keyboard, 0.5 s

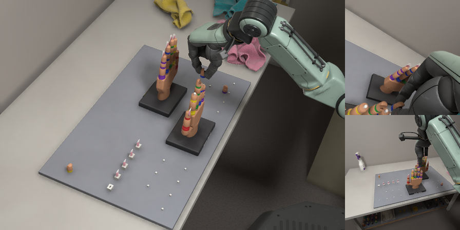R 176 914 1138, 9 99 8, -71 0 70, 1, tips 20 41 148, 23 69 151, 8 54 76, -14 51 67. Base. Camera 1154, 7 69 72, 99 -10 0

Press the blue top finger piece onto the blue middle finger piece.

> a1 f15 s2 e8 x1 thumb 1 1 -1
